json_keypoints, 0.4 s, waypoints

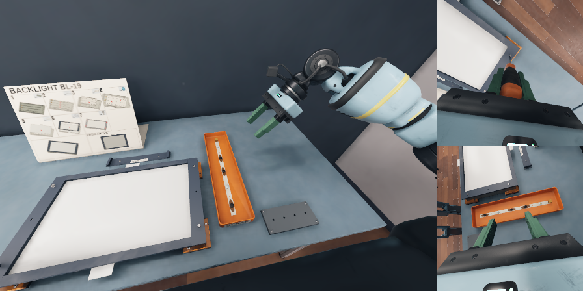R 521 -190 212, 0 65 -76, 100 0 1, 62. L 316 483 198, 1 0 -100, -38 93 -1, 29. Base. Head -10 45. Camera 183 -15 489, 70 -13 -70, -18 -98 0
{"right": {"points": [520.4, -267.3, 304.1, 480.1, -189.9, 212.2, 561.8, -189.9, 212.7]}, "left": {"points": [315.4, 483.3, 318.2, 306.8, 505.5, 198.0, 325.4, 460.1, 198.3]}, "base": [0.0, 0.0, 0.000], "head": [-0.178, 0.780]}

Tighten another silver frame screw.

{"right": {"points": [520.9, -267.3, 305.3, 480.5, -189.8, 213.5, 562.1, -189.7, 214.0]}, "left": {"points": [314.1, 484.4, 327.5, 307.6, 490.4, 207.4, 323.5, 477.8, 207.6]}, "base": [0.0, 0.1, 0.000]}
